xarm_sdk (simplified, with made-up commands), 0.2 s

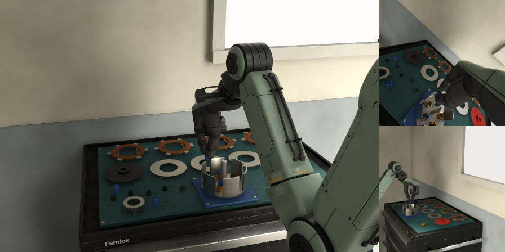R 570 37 107, 1 0 -100, 100 6 1, 0, tips 20 42 149, 22 68 151, 8 53 81, -13 50 71. Base. Camera -142 362 476, 87 -34 -37, -37 -93 0
arm.set_servo_cartesian([570.4, 36.6, 107.4, 179.6, -0.2, 93.4])
arm.set_gripper_position(0)
arm.move_thumb(19.8, 41.9, 148.8)
arm.move_index(21.9, 68.2, 150.8)
arm.move_middle(8.1, 53.2, 80.5)
arm.move_ring(-13.2, 49.5, 71.4)
base.move(0.0, 0.0, 0.0)

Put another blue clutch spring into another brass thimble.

arm.set_servo_cartesian([558.3, -4.3, 121.3, 180.1, -0.2, 94.9])
arm.move_thumb(19.9, 47.3, 147.5)
arm.move_index(22.7, 62.6, 149.1)
arm.move_middle(8.1, 53.2, 80.3)
arm.move_ring(-13.2, 49.6, 71.3)
